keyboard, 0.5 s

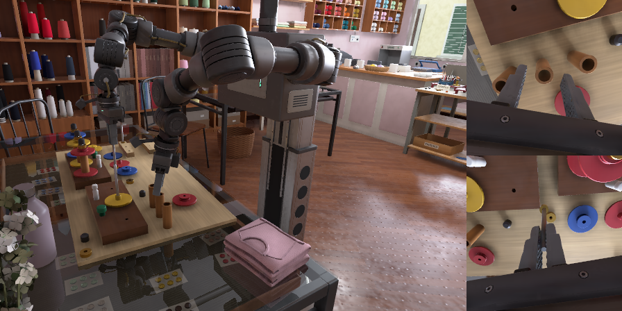R -395 360 1037, 0 100 1, -65 0 76, 7. L -204 435 852, -20 98 -1, -6 0 100, 47. Base. Camera 548, 1 36 93, 100 -4 0

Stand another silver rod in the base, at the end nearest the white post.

R> d8 f10 s51 x7
